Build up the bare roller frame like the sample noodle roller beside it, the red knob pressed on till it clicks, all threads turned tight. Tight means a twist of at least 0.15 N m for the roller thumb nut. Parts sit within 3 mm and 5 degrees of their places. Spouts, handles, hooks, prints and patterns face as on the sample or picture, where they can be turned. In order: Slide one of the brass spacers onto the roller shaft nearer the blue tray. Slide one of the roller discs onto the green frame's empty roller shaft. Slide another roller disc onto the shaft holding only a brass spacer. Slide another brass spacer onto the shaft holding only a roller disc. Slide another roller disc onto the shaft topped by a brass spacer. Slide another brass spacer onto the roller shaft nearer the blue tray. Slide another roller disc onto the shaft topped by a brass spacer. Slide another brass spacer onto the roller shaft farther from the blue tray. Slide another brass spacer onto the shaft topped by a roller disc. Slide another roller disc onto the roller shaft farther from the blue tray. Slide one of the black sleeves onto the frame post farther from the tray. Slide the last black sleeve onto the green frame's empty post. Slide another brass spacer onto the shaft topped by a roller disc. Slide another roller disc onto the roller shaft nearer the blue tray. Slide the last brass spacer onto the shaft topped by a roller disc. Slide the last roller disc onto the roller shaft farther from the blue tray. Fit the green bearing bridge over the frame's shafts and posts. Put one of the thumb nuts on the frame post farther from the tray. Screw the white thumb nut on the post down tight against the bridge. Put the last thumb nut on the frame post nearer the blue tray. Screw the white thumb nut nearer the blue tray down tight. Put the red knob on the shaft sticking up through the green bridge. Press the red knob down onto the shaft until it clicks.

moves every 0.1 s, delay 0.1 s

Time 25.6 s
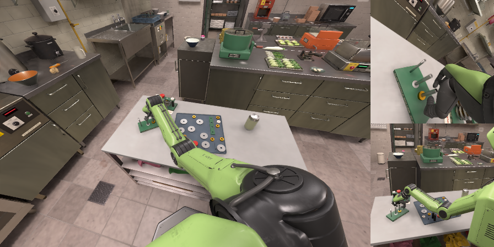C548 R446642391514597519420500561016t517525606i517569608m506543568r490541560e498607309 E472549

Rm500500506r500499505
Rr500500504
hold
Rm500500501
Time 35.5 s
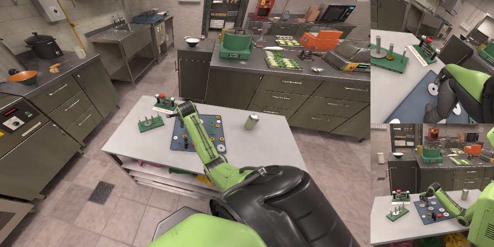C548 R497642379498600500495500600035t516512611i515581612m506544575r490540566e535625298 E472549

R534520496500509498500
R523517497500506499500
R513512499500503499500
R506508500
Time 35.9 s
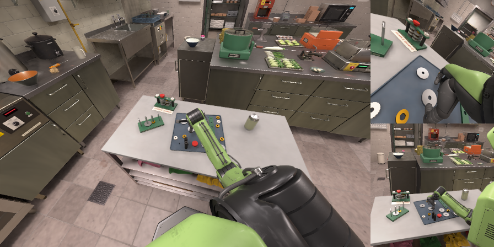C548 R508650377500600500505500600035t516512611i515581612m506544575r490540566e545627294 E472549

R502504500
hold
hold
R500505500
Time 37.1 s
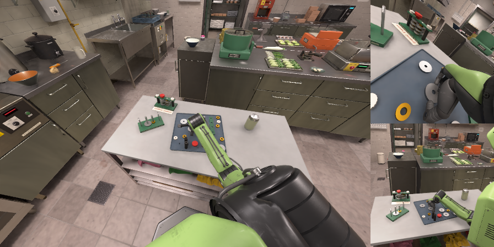C548 R509657378500600500503500600027t517518606i516577607m506544575r490540566e545628291 E472549

R500501500t500509498i501490497m500500497r500500497
Rt500513497i502487496m500500497
Rm500500497r500500497
R500500500t501513497i502487496m500500497r500500497
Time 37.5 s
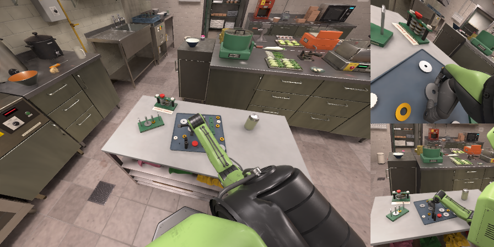C548 R509657378500600500503500600025t516519606i516575607m506544571r490540562e545628292 E472549

R498495500m500500497
R495489500500499500500m500500497r500500497
R488481503500497500500m500500497r500501497
R478476505500494500500
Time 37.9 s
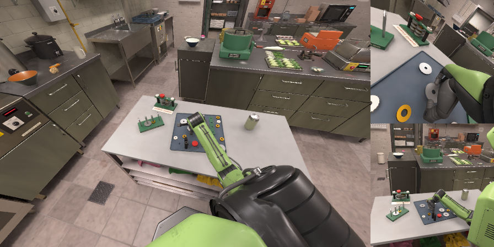C548 R506653378500600500501500600025t517519607i516575607m506544567r490540559e543627293 E472549

R466474507500489500500m500500497r500501498
R456473508500486500500
R449473510500484500500
R446474511500483500500m500501498r500501499
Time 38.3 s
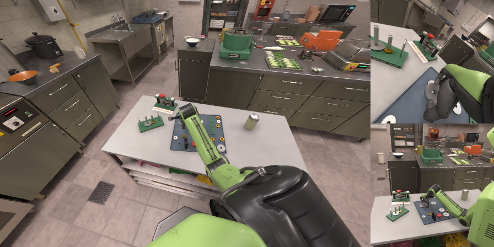C548 R489641381500600500482500598025t517519607i516575607m506544564r490541557e528624300 E472549

R444476511500482500500
R442478510500483500500
R443481510501484501500
R445484510501485501500
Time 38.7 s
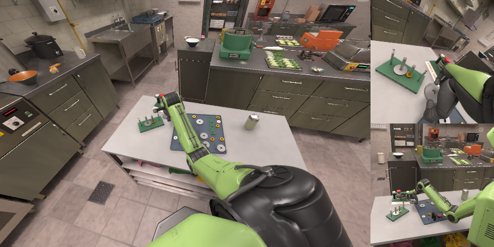C548 R464632386500600500457500590026t517519607i516575607m506545563r490542557e509614308 E472549

R451492509500488500500
R460500507500491500500
R474509504500495501500
R487514502501498501500
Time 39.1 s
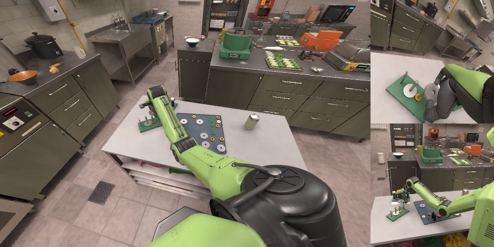C548 R447632390500600500444501583026t517519607i516575607m506545563r490542557e498605312 E472549

R495513501
R499508500
R500504499500500500500
R500501499
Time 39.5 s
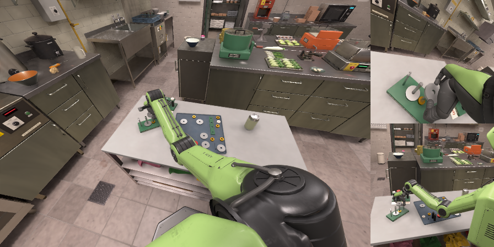C548 R446636390500600500444500583026t517519607i516575607m506545563r490542557e498606311 E472549

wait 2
R500500500
R500501500499502501500
R500503500499503502500
R501504501499503502500
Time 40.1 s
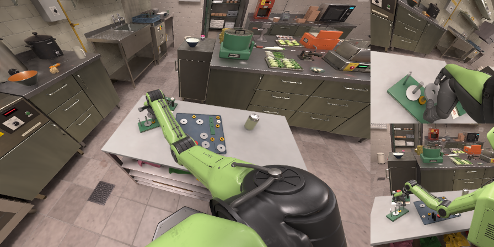C548 R445636390499600499445500584026t517519607i516575607m506545563r490542557e498606311 E472549

R501504500499503501500
R500504500
R500505500
R500506500500500500500
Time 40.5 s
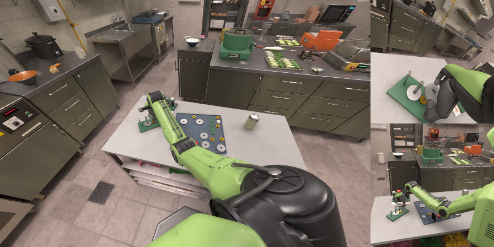C548 R446639390497600498448500585026t517519607i516575607m506545563r490542557e499606311 E472549

R500506500
R500505500
R500505499
R500505500
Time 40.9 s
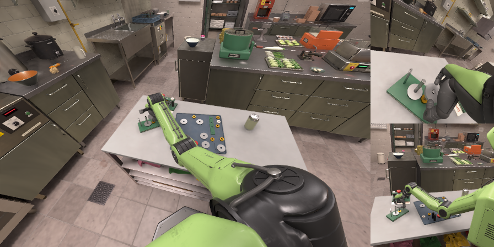C548 R446641390497600498448500585026t517519607i516575607m506545563r490542557e499607310 E472549

R500504500t500507498i501492498
Rt500501500i500499500
R500500499t499499500i500501500
Rt500497501i500503500
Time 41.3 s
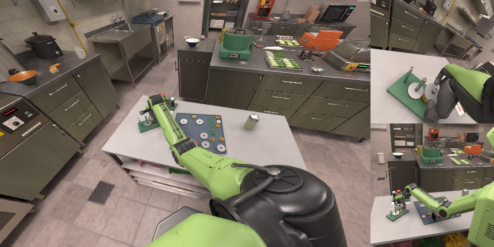C548 R446642390497600498448500585026t516519607i516575608m506545563r490542557e499607310 E472549

Rt499495503i499504502
R500500500t499495503i499504503m500499505r500499504
Rm500498507r500499505
Rm500498508r500499505
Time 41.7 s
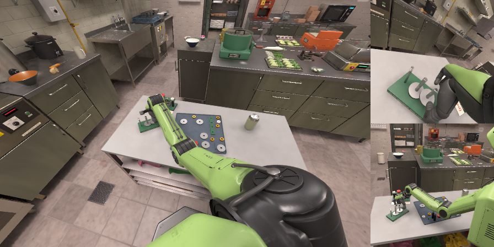C548 R445642390497600498448500585033t515514610i515580610m506544566r490542559e499607310 E472549

Rm500500506r500499505
Rm500501504r500499504
hold
Rr500500502
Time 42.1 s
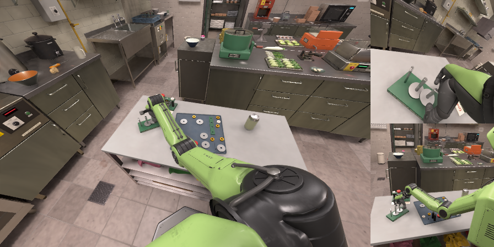C548 R445642390497600498448500585034t515513610i515580611m506544573r490540565e499607310 E472549

Rm500500501
R500497500
R500491500
R503483501500501500500
R509474502500503500500
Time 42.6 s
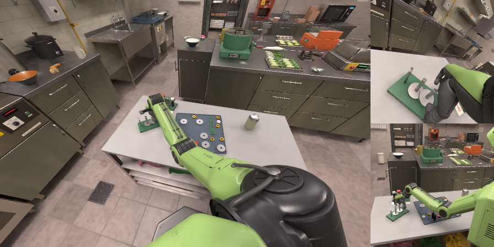C548 R446639390497600498448500585034t515513610i515580611m506544574r490540566e499607311 E472549

R523475505500507501500t501507496i501495497
R541487509500513501500t502510496
R555501511499518501500
R561508513499521501500t501504499i501495499
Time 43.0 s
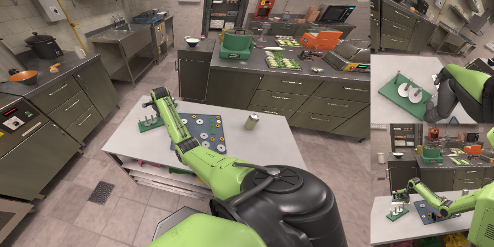C548 R459632393496600499461499592024t517521607i516576608m506544574r490540566e508610312 E472549

R562512514499522501500t500501500i501495500
R562516514500522501500
R562518513500522501500t499499500i500499500
R560519513500521501500t500498500
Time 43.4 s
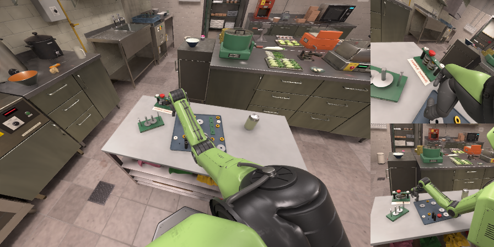C548 R485638399493600500493500600019t517523606i517571608m506544574r490540566e524614312 E472549

R556520512500520501500t500500499i500498499
R549520510500517501500t501504499i501494499m500500497r500500497
R538517508500512500500t500501500i500499500m500500499r500500499
R526514505500508500500i500502501m500500501r500500501
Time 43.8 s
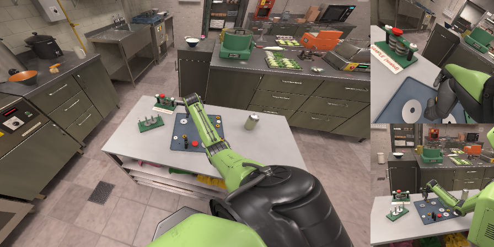C548 R507647404491600502521500598016t517524606i517568607m506544573r490540565e536615312 E472549

R516512503500505500500
R509509501r500500501
R504505500
hold
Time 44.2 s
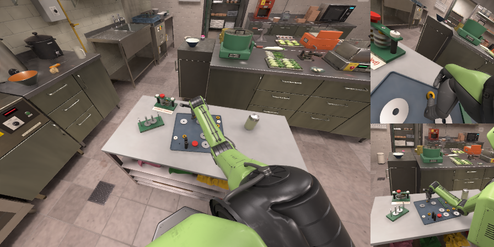C548 R514651405492600502527500596019t517523606i517571608m506544574r490540566e539615312 E472549

hold
hold
R500505499
R500511499500499500500
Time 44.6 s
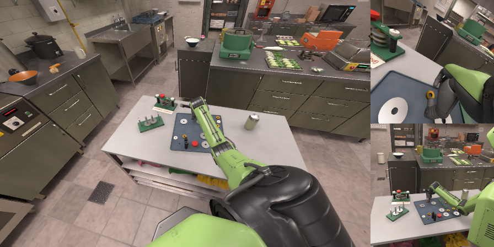C548 R514652405492600502526500596019t517523606i517571608m506544574r490540566e539615312 E472549

R499512496
R499509493501499500500
R498505490
R498502488500499500500
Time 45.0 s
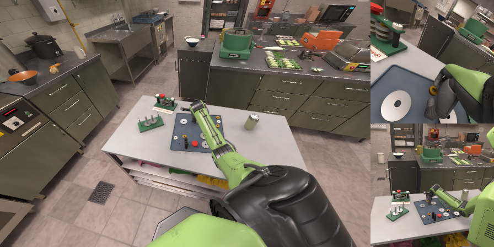C548 R513656402491600503525500597019t517523606i517571608m506544574r490540566e540618309 E472549

R498500489
R499497492
R500492498500501500500
R501489502500502500500
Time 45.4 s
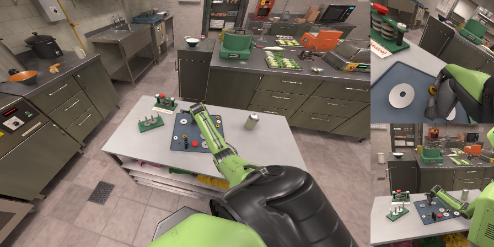C548 R513655399492600502525500597019t517523606i517571608m506544574r490540566e541619307 E472549

R501489504500502500500
R501493503
R501497501
hold
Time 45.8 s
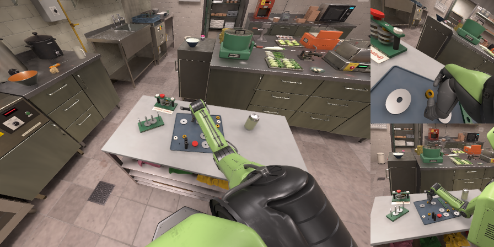C548 R514652400492600503527500596019t517523606i517571608m506544574r490540566e541618308 E472549

hold
hold
R499504501
R499508502500499500500
R499510502
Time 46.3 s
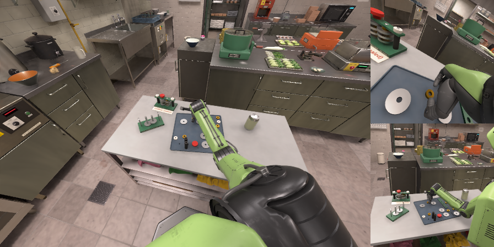C548 R514653400492600502526500597019t517523606i517571608m506544574r490540566e541618308 E472549

R500510501500499500500t501504500i500496500
R500508500t501505500i500495500
R500505500i500495500
Ri500495500
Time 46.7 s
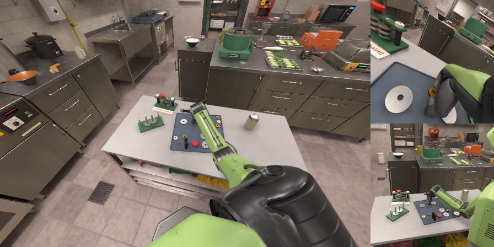C548 R514657401491600502525500597012t517528606i517566608m506544574r490540566e540618308 E472549

Rt500501500i501495500
Rt500502500i501495500
Rt500503500i500499500
Rt500501500i500498499
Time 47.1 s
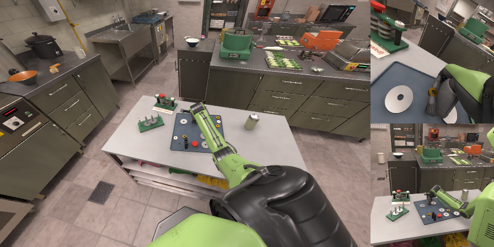C548 R513657401491600502525500597009t517529606i518563608m506544574r490540566e540618308 E472549

Rt501504498i501495497m500500497r500500498
Rt501507496i502491495r500500497
R498494499m500500497r500500497
R494487499500499500500t500509497i501489496m500500497r500500497
